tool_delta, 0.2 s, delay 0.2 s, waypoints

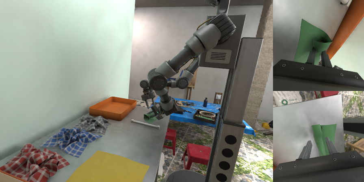R 162 398 1221, 37 92 -14, 86 -39 -32, 46. L 134 424 1080, -59 59 55, -58 -79 21, 19. Base. Camera 452, 2 21 98, 100 -8 0

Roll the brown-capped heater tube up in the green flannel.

R500499505509500500500 L500500501501500499497 B500500500
